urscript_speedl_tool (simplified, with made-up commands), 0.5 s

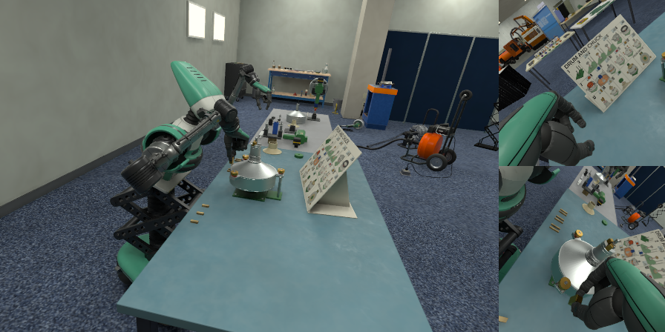R -33 384 1042, 1 100 0, 38 0 92, 1, tips 15 35 124, 16 57 125, 7 45 63, -10 43 56, -22 42 51. L 100 286 1577, 9 98 -15, -91 14 39, 11, tips 15 -28 125, 15 -66 125, 7 -43 74, -10 -40 66, -21 -39 60. Base. Camera 598, 3 37 93, 100 -8 0

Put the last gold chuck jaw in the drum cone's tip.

right: speedl(in_tool([-0.056, 0.203, -0.108, -0.01, 0.00, -0.24]), a=5)
right: rq_move(255)
right: set_thumb([0.000, 0.000, 0.000])
right: set_index([0.000, 0.000, 0.000])
right: set_middle([0.000, 0.000, 0.000])
right: set_ring([0.000, 0.000, 0.000])
right: set_little([0.000, 0.000, 0.000])
left: speedl(in_tool([0.000, 0.000, 0.000, 0.00, 0.00, 0.00]), a=5)
left: rq_move(225)
left: set_thumb([0.000, 0.000, 0.000])
left: set_index([0.000, 0.000, 0.000])
left: set_middle([0.000, 0.000, 0.000])
left: set_ring([0.000, 0.000, 0.000])
left: set_little([0.000, 0.000, 0.000])
set_base([0.000, 0.000, 0.000])
